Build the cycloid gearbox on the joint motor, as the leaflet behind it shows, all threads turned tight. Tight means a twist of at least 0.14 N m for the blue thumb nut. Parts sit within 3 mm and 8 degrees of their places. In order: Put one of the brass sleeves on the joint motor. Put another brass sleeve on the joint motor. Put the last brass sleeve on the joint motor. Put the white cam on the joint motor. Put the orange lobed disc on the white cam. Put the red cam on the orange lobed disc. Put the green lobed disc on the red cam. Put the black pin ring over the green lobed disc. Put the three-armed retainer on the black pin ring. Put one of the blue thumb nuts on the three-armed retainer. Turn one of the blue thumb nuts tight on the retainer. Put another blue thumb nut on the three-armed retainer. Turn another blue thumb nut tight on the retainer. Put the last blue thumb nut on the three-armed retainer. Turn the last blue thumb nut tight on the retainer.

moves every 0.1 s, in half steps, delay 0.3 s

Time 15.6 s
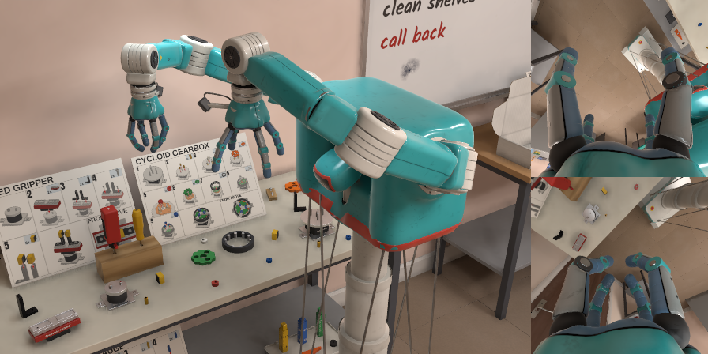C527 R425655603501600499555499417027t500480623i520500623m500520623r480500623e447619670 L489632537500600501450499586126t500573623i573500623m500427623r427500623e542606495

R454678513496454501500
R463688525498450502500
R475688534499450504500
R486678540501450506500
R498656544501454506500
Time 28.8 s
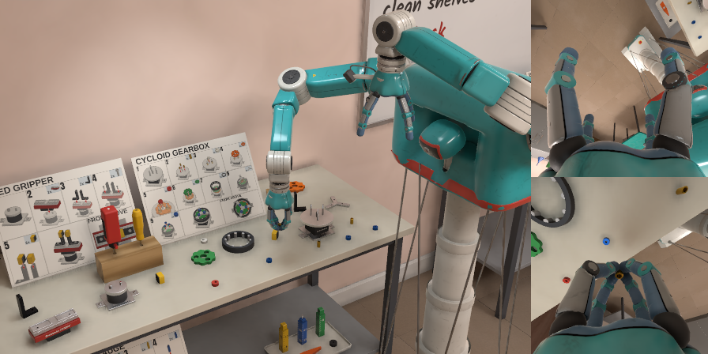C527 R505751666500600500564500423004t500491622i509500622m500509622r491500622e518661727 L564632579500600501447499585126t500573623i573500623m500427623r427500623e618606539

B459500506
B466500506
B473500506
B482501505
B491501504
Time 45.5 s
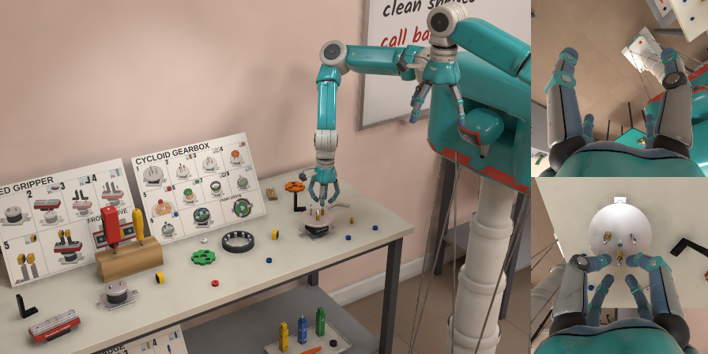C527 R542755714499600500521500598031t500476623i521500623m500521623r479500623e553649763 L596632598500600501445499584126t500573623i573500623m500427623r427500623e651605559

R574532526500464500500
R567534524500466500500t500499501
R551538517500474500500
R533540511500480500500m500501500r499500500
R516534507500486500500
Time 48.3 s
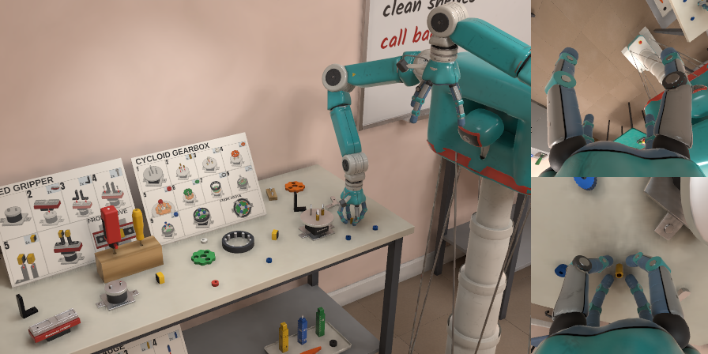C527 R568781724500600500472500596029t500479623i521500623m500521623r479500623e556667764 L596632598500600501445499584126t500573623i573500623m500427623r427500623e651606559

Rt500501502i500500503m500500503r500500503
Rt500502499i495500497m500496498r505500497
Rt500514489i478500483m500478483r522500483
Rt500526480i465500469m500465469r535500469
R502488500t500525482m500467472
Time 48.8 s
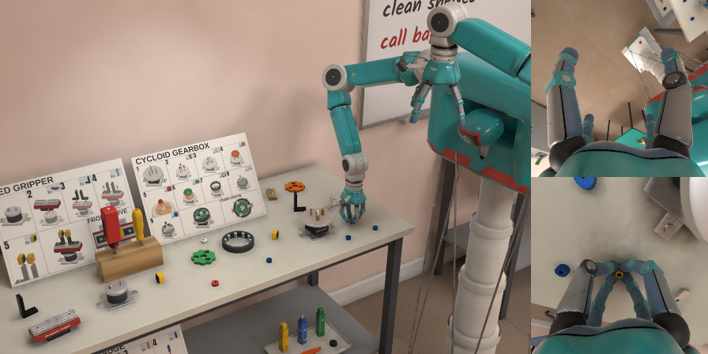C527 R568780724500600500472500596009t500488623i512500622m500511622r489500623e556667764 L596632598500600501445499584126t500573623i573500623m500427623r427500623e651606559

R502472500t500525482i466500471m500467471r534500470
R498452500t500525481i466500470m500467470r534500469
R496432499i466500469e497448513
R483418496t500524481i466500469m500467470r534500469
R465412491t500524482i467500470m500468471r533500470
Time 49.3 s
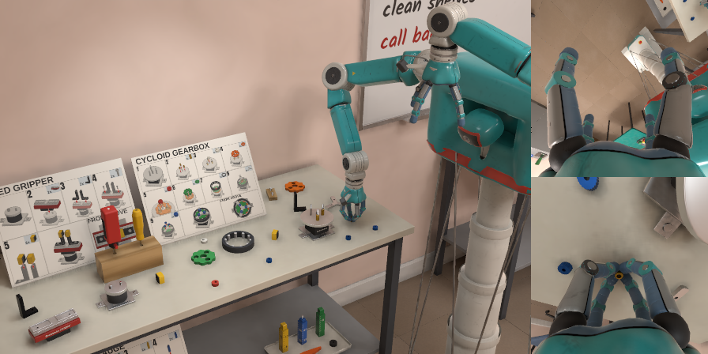C527 R568778724500600500472500596003t500491621i508500620m500508620r492500620e556665765 L596632598500600501445499584126t500573623i573500623m500427623r427500623e651606559

R448416487t500523482i467500471m500468472r533500471
R435424484
R424436480t500523483i468500472m500469473r532500472
R417450478
R417468478e483480471
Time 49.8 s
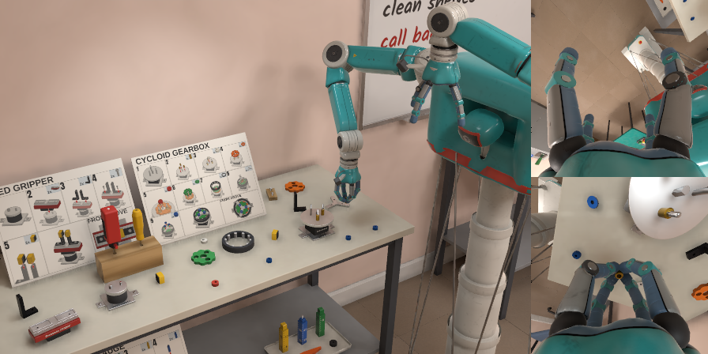C527 R562760722500600500472500596003t500491621i508500621m500508620r492500621e556649769 L596632598500600501445499584126t500573623i573500623m500427623r427500623e651606559

R421484479e480492468
R434502482i469500473m500470474r531500473e480508468
R452518488e483522471
R472526492t500522484m500470475r531500474e486526476
R487526499i469500474
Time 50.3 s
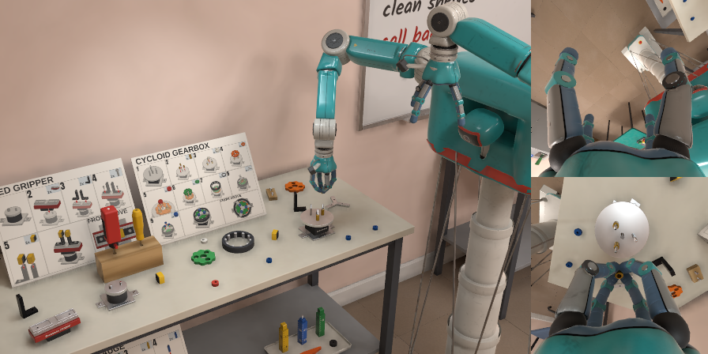C527 R539747716500600500472500596003t500491621i508500621m500508621r492500621e554641764 L596632598500600501445499584126t500573623i573500623m500427623r427500623e651606559

R496514501
R500506502
R502500500500498500500
hold
hold
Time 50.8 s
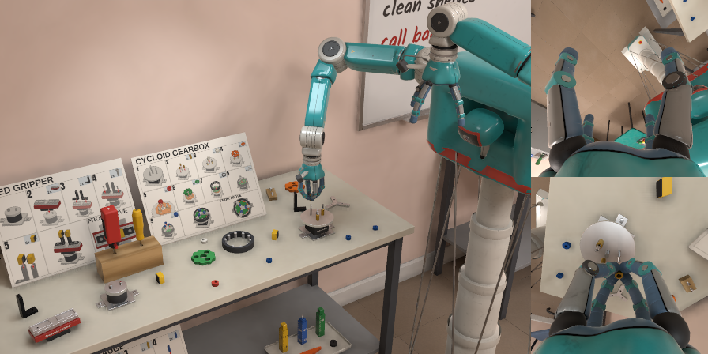C527 R531753714500600500472500596003t500491621i508500621m500508621r491500621e551646759 L596632598500600501445499584126t500573623i573500623m500427623r427500623e651606559

hold
R502504502
R502512502
R500514502
R500514502m500471476
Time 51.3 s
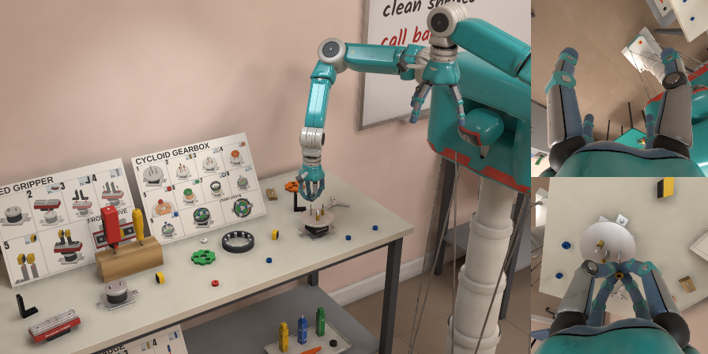C527 R531753714500600500471500596003t500491621i508500621m500508621r491500621e551646759 L596632598500600501445499584126t500573623i573500623m500427623r427500623e651606559

R502518502
R502520502
R500522502
R502524502
R502522500
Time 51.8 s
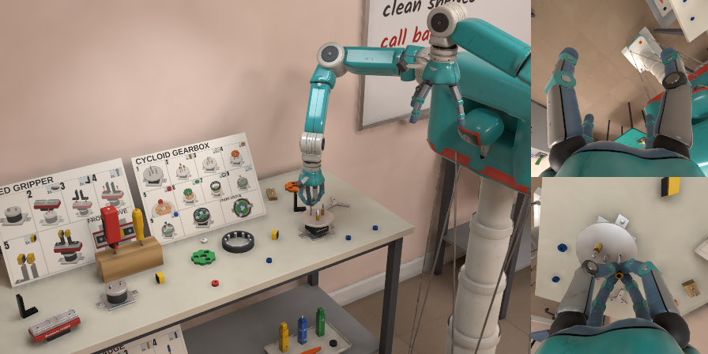C527 R531758714500600500471500596003t500491621i508500621m500508621r491500621e550649758 L596632598500600501445499584126t500573623i573500623m500427623r427500623e651606559

R500518500
R500516500
R502512500
R502508500
R500506500
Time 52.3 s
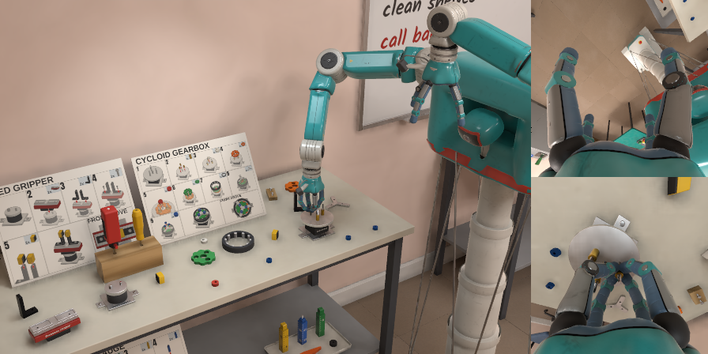C527 R531764714500600500471500596003t500491621i508500621m500508621r491500621e550653756 L596632598500600501445499584126t500573623i573500623m500427623r427500623e651606559

hold
R502500500
hold
Ri470500475r530500475
Rt500517489i476500482m500477483r524500482
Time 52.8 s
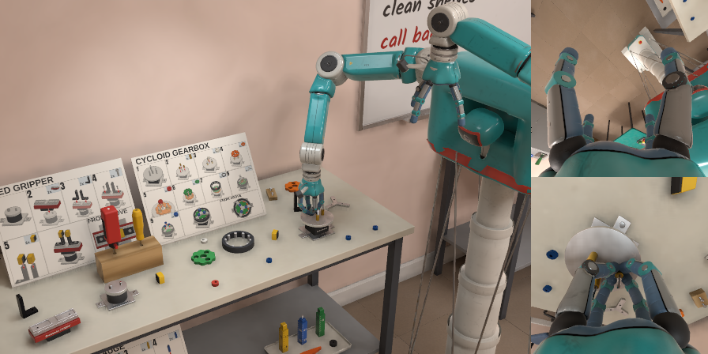C527 R531767714500600500471500596003t500491621i508500621m500508621r491500621e550655755 L596632598500600501445499584126t500573623i573500623m500427623r427500623e651606559

Rt500506497i491500495m500491495r509500495
Rt500499500i501500500m500501500r499500500
Rt500498500i502500500m500502500r498500500
Rt500497500i503500500m500502500r497500500
Rt500496500i503500500m500503500r497500500
Rt500488501i513500501m500514501r487500501
Rt500489501m500514501
Rt500491501i510500501m500511501r490500501
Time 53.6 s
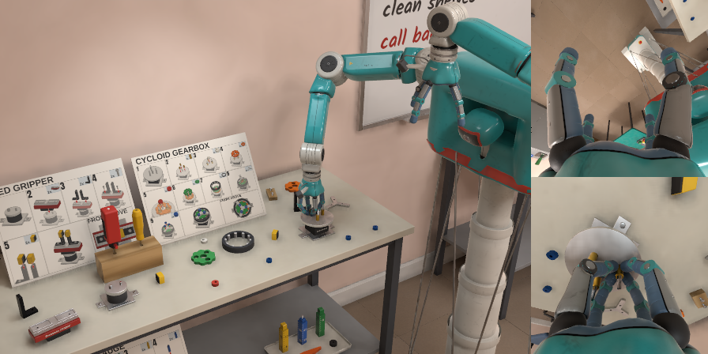C527 R531767714500600500471500596010t500488621i512500621m500511621r488500621e550655755 L596632598500600501445499584126t500573623i573500623m500427623r427500623e651606559

R502496500i506500501m500505501r492500502
Rr492500502
Rr492500502
R502494500t500499500
R502482500
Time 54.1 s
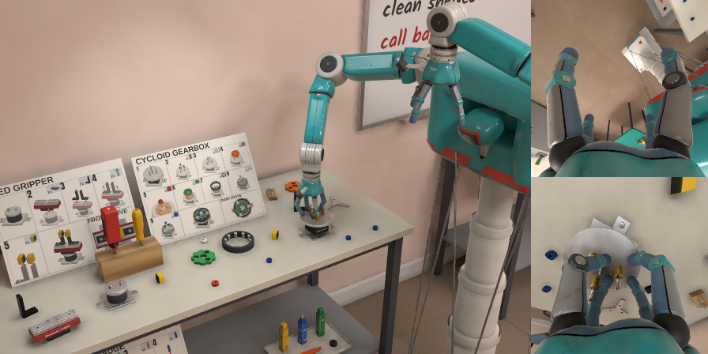C527 R531767714500600500471500596036t500475623i524500623m500525623r477500622e549656754 L596632598500600501445499584126t500573623i573500623m500427623r427500623e651606559

R502466500
R502446500500502500500r499500500
R499432504500504500500r501500499
R480438519500514500500r503500499
R460456532500522500500
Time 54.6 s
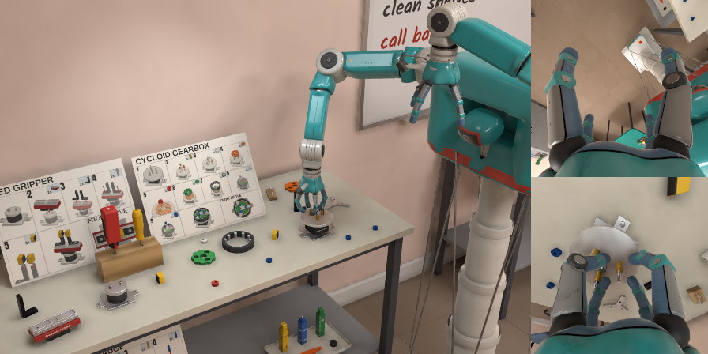C527 R531762714500600500471500596037t500474623i525500623m500525623r471500624e550653756 L596632598500600501445499584126t500573623i573500623m500427623r427500623e651606559

R447480539500526500500r502500500
R446498541500524500500
R455508537500520500500e497508497
R463506529500516500500
R472502521500510500500
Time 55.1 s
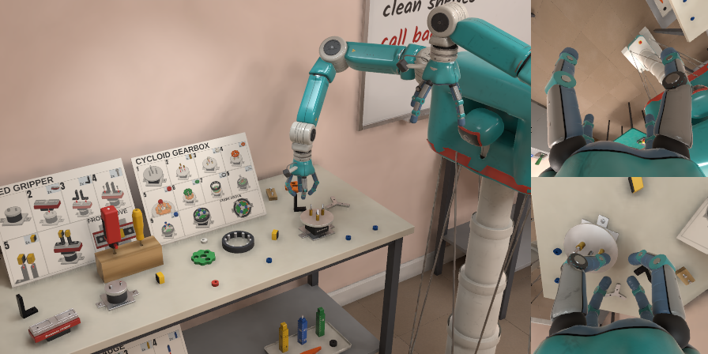C527 R522751720500600500487500599037t500474623i525500623m500525623r474500623e552645762 L596632598500600501445499584126t500573623i573500623m500427623r427500623e651606559

R481500515500506500500
R492500508
hold
hold
hold
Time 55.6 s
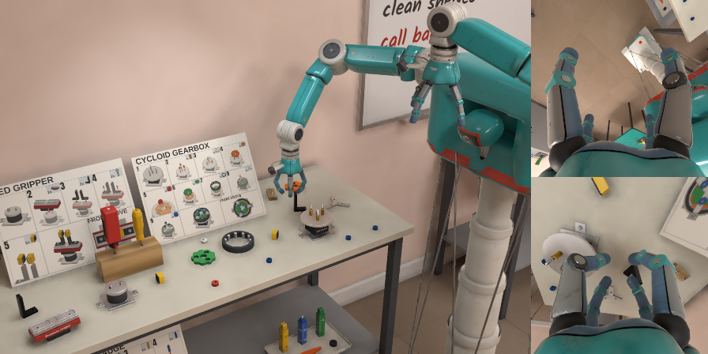C527 R514753726500600500498500600037t500474623i525500623m500525623r474500623e552648761 L596632598500600501445499584126t500573623i573500623m500427623r427500623e651606559

B503500500
B511500499
B523500498
B534500497
B544500495
B553499493
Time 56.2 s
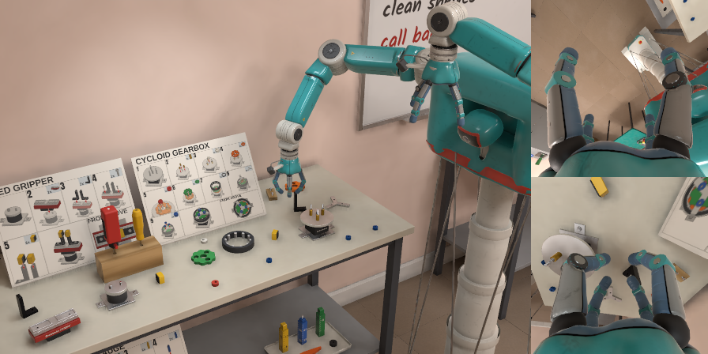C527 R513753726500600500498500600037t500474623i525500623m500525623r474500623e550648760 L595632597500600501445499584126t500573623i573500623m500427623r427500623e649606558

B560499493
B564499495
B565499496
B565499496
B561498497
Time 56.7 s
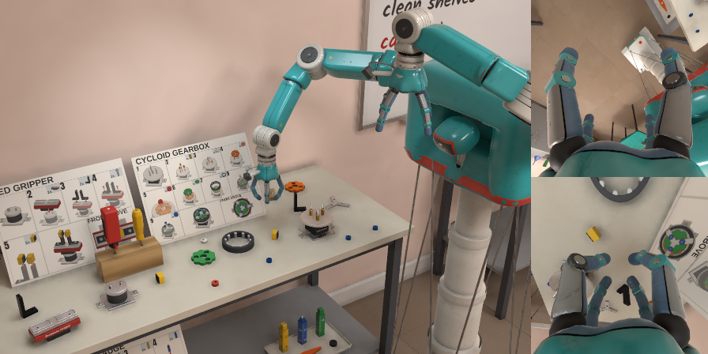C527 R492753714500600500500500600037t500474623i525500623m500525623r474500623e531648748 L572632584500600501447499585126t500573623i573500623m500427623r427500623e626606544

B554498499
B546498502
B537498504
B525498505
B512498507
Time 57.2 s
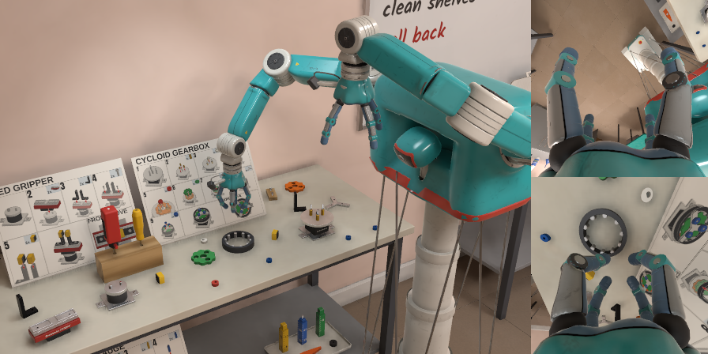C527 R466753701500600500503500600037t500474623i525500623m500525623r474500623e506648734 L542633568501600501449499586126t500573623i573500623m500427623r427500623e596606527

hold
hold
hold
hold
R498500498
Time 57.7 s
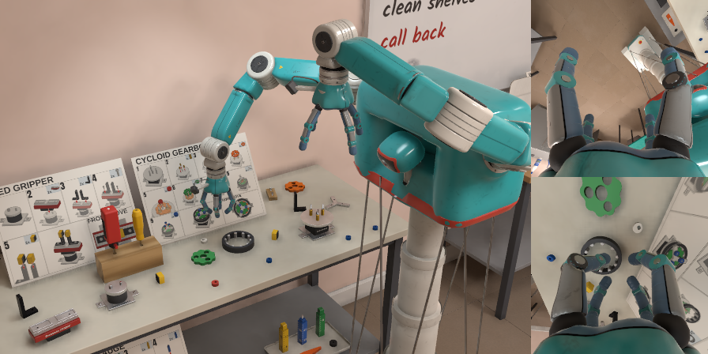C527 R456753694500600500502500600037t500474623i525500623m500525623r474500623e495648727 L533632562500600501448499586126t500573623i573500623m500427623r427500623e586606521

hold
hold
hold
hold
R490512500500504500500 B500500500
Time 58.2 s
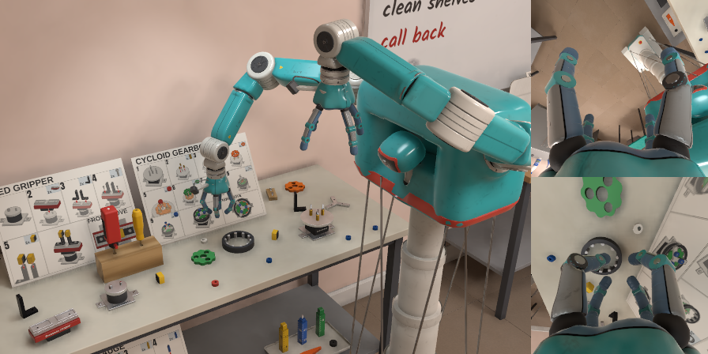C527 R456753694500600500502500600037t500474623i525500623m500525623r474500623e495648727 L533632562500600501448499586126t500573623i573500623m500427623r427500623e587606521

R478526503500510500500
R466542506500516500500
R458550505500522500500
R458550505500522500500
R464542504500518500500
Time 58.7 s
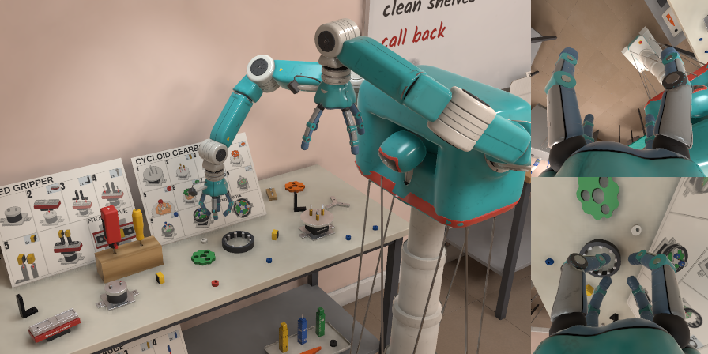C527 R455755694500600500504500600037t500474623i525500623m500525623r474500623e494651725 L533632562500600501448499586126t500573623i573500623m500427623r427500623e587606521

R474530504500512502500
R484520504500508502500
R492508502
hold
hold
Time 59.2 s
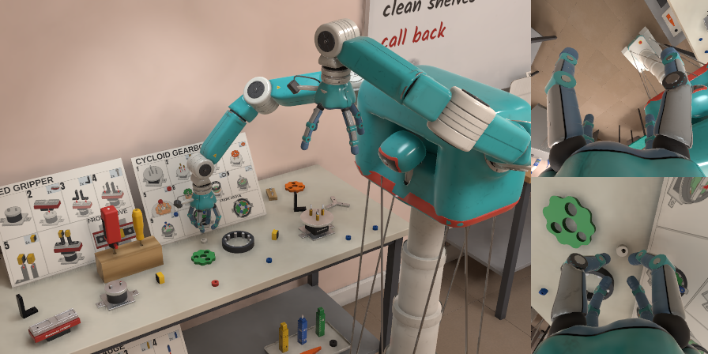C527 R444769695501600500522500598037t500474623i525500623m500525623r474500623e492665716 L533632562500600501448499586126t500573623i573500623m500427623r427500623e587606521

hold
hold
R500508502500506500500
R500522502500512500500
R502534502500516500500
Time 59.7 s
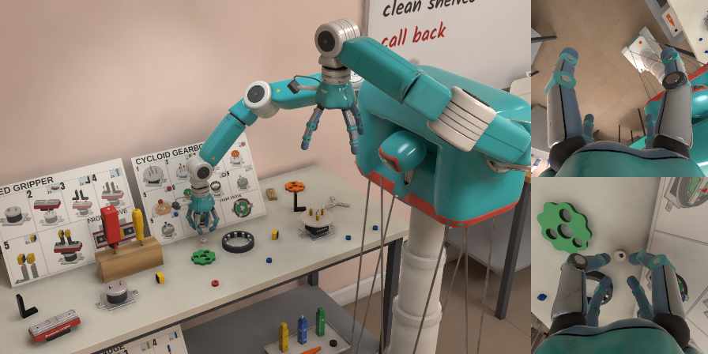C527 R443770695500600500523500597037t500474623i525500623m500525623r474500623e493667714 L533632562500600501448499586126t500573623i573500623m500427623r427500623e587606521

R500536502500520500500
R500534502500520500500
R502528500500516500500
R502522500
R500514500
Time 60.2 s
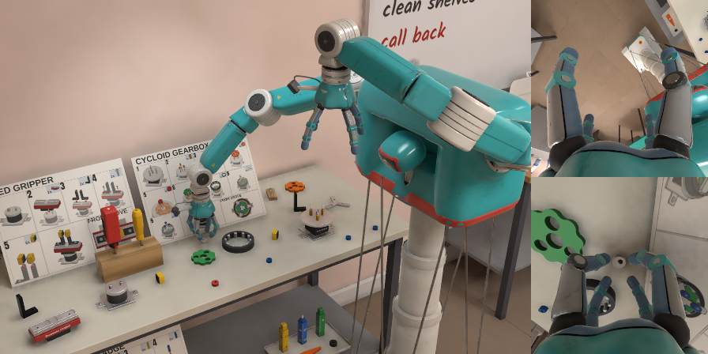C527 R443777696500600500534500594037t500474623i525500623m500525623r474500623e494673711 L533632562500600501448499586126t500573623i573500623m500427623r427500623e587606521

R502508502
R502504502m500501500
R502504502500500500500
Ri501500501
Rm500501501r501500500
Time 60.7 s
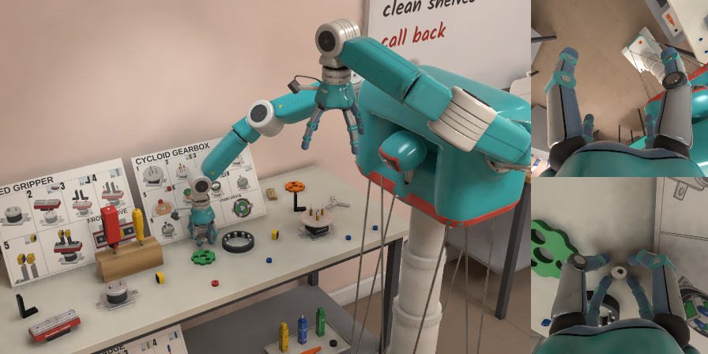C527 R442782696500600500541500591037t500474623i525500623m500525623r474500623e495679707 L534632562500600501448499586126t500573623i573500623m500427623r427500623e587606521

hold
Rt500503501i498500501m500497501r504500501
Rt500510500i491500500m500490500r511500500
Rt500511495i483500493m500483493r517500493
Rt500523487i467500480m500467480r533500480
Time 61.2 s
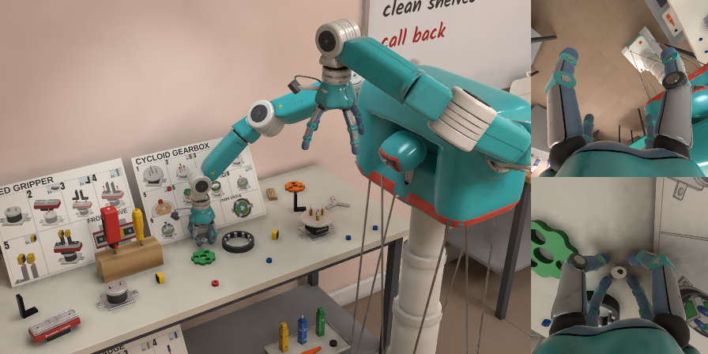C527 R442782696500600500541500591037t500474623i525500623m500525623r474500623e495679707 L534632562500600501448499586126t500573623i573500623m500427623r427500623e587606521

Rt500527480i462500468m500462468r538500468
Rt500525484i465500472m500468474r534500473
R502496500m500470476r532500475
R502482500t500525483m500470477
R502464500
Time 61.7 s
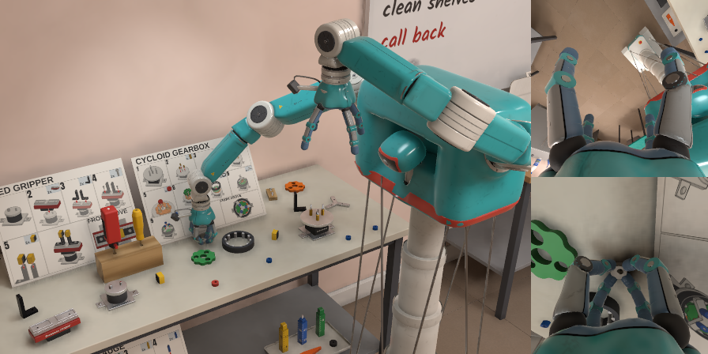C527 R443782696500600500541500591014t500484620i515500620m500512619r487500619e495680707 L533632562500600501448499586126t500573623i573500623m500427623r427500623e587606521

R502438502500492502500
R510420500500484500500
R524410497500476500500
R539408493500468500500
R549412489500464500500
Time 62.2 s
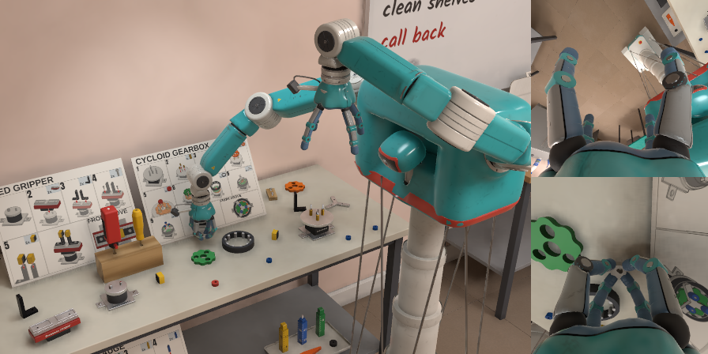C527 R443776696500600500539500592014t500484621i514500620m500511619r487500620e493672712 L533632562500600501448499586126t500573623i573500623m500427623r427500623e587606521

R555426488500464498500
R551470489500468498500t500526481i465499471m501471476r531499474e509462521
R541518491500474498500i465499471m501471476r531499475
R527544494500478498500i465499471m501471476r531498475
R512546497500484498500i465498471m501471476r531498475
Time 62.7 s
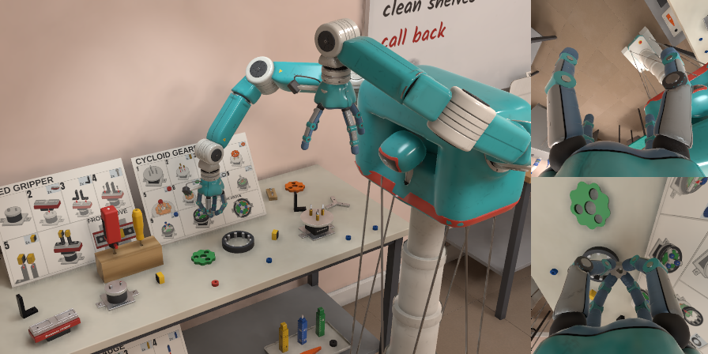C527 R453753693499600500512500599014t500484621i514500620m500511619r487500620e494649725 L533632562500600501448499586126t500573623i573500623m500427623r427500623e587606521

R504536499500488500500i465498471m501471476r531498475
R502524502i465498471m501471477r531498475
R502512502498496500500i465498471m501471477r531498475
Ri465498471m501471477r531498475
Ri465498471m501471477r531498475
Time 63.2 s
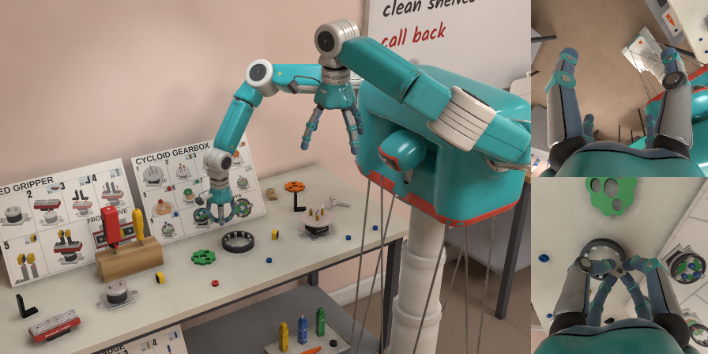C527 R458762692500600500493500600014t500484621i514500620m500511619r487500620e494653724 L533632562500600501448499586126t500573623i573500623m500427623r427500623e587606521

Ri465498471m501471477r531498475
Ri465498471m501471477r531497475 B499500500
Ri465497471m501471477r531497475 B493500500
Ri465497470m501471477r531497475 B480500500
R507496503500500502500i465497470m501471477r531497475 B467500500
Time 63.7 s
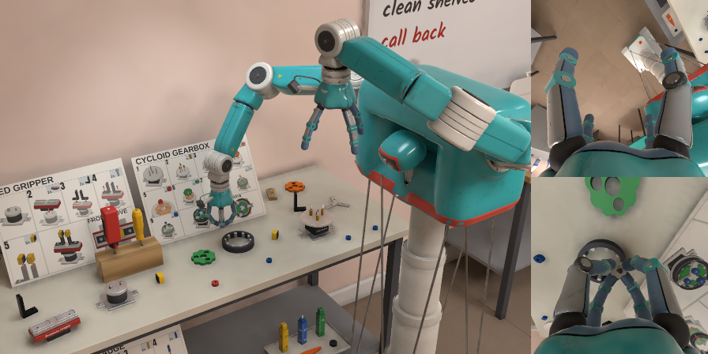C527 R459764692500600499491501600014t500484621i514500620m500511619r487500620e494655723 L533632562500600501448499586126t500573623i573500623m500427623r427500623e587606521

Ri465497470m501471477r531497475 B455500498
Ri465497470m502471477r531497475 B446501498
R500496502t500527480i465497470m502471477r531497475 B441501499
Ri465497470m502471478r531497476 B440501500
Ri465497470m502472478r531497476 B442500500
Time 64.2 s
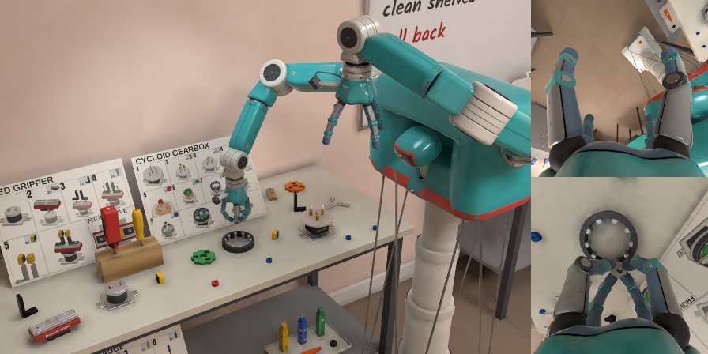C527 R470764698500600500491500600014t500484621i514500620m500511619r487500620e505655730 L545632569500600501448499585126t500573623i573500623m500427623r427500623e599606528

Ri465497470m502472478r531497476 B448500500
Ri465497470m502472478r531497476 B457500501
Ri465497470m502472478r531496476 B470500501
Ri465497470m502472479r531496476 B484500501
Ri465497470m502472479r531496476
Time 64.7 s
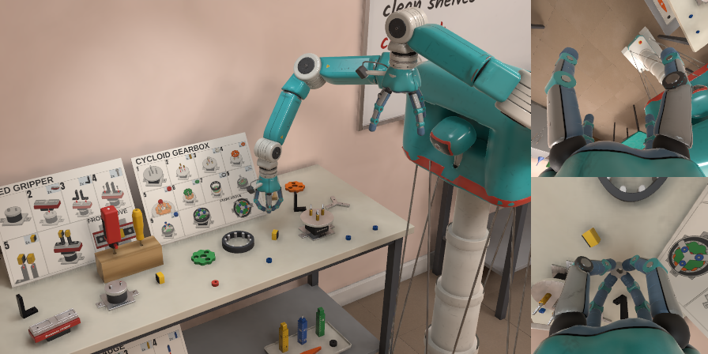C527 R498764716500600500491500600014t500484621i514500620m500511620r487500620e531655746 L573632587500600501448499585126t500573623i573500623m500427623r427500623e624606544

Ri465497470m502472479r531496476
Ri465497470m502472479r531496476
Rt500527479i465497469m502472479r531496476
Ri465497469m502472479r531496476
Ri465497469m502472479r531496476
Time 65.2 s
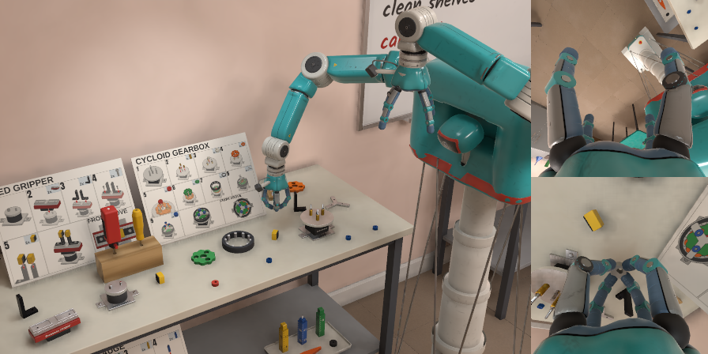C527 R502764719500600500491500600014t500484621i514500620m500511620r487500620e538655750 L577633589500600501448499585126t500573623i573500623m500427623r427500623e631606548

Ri465497469m502472479r531496476
Ri465496469m502472479r531496476
Ri464496469m502472479r531496476
Ri464496469m502472479r531496476 B500500500
R502486502500498500500i464496468m502472479r531496476
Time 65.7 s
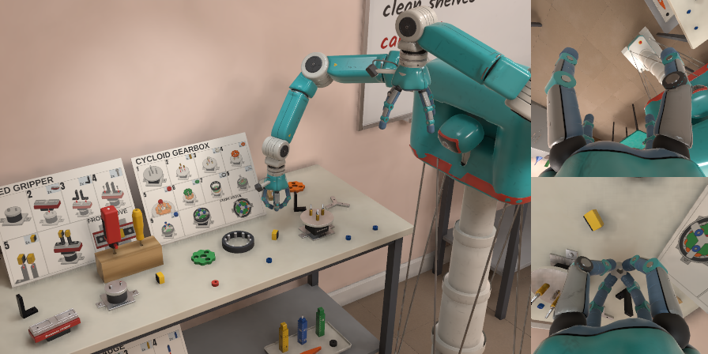C527 R502764719500600500491500600014t500485620i514500620m500512620r487500620e538655750 L577632589500600501448499585126t500573623i573500623m500427623r427500623e631606548

R506470499500492500500i464496468m502472479r531496476
R524454497500484500500i464496468m502472479r530496476
R549450491500478500500i464496468m502473479r530496476
R573462488500472500500i464496469m502473480r530496477
R591482484500468500500i464496468m502473480r530495477
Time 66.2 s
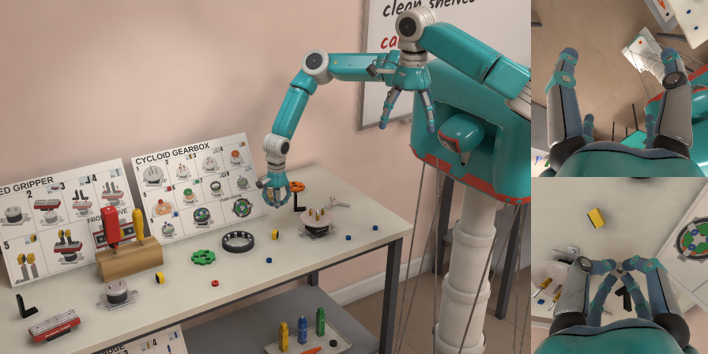C527 R503761719500600500488500599014t500485620i514500620m500512620r487500620e538653751 L577632589500600501448499585126t500573623i573500623m500427623r427500623e631606548

R595496483500468500500i464496468m502473480r530495477
R584500483500470500500i464496468m502473480r530495477
R573500486500476500500i464496468m502473480r530495477
R561498488500482500500i464496468m502473480r530495477
R545498492500488498500i464496468m502473480r530495477
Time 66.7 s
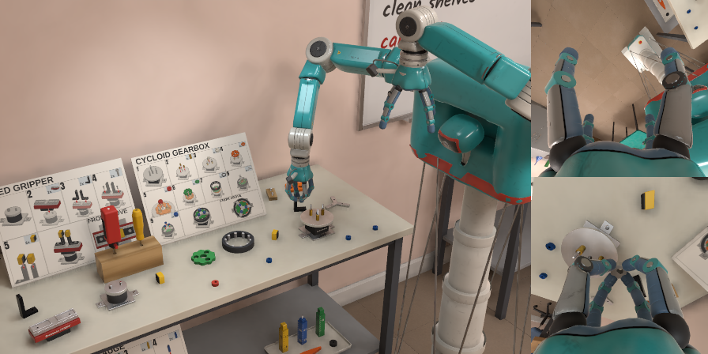C527 R524754715499600500461500592014t500485620i514500620m500512620r487500620e541645758 L578632589500600501448499585126t500573623i573500623m500427623r427500623e631606548

R532498495500492498500i464496468m503473481r530495477
R520498498i464496468m503473481r530495477
Ri464496468m503473481r530495477
Ri464496468m503473480r530495477
Ri464496467m503473480r530495477
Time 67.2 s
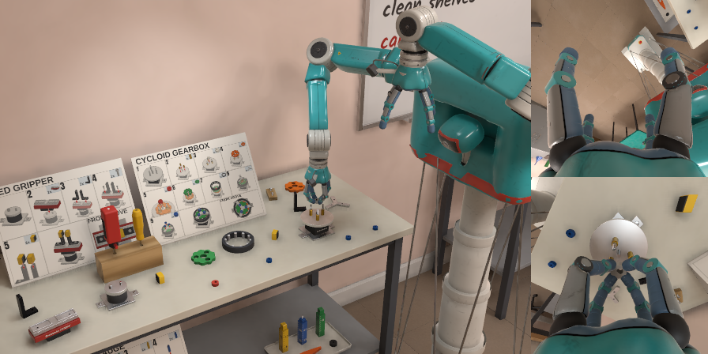C527 R537754712500600500449500586014t500485620i514500620m500512620r487500620e542645759 L578632589500600501448499585126t500573623i573500623m500427623r427500623e631606548

Ri464496467m503473480r530495477
Ri464496467m503473480r530495477
Ri464496467m503473480r530495477
Rt501527480i464496467m503473480r530495477
Ri468496474r525495483
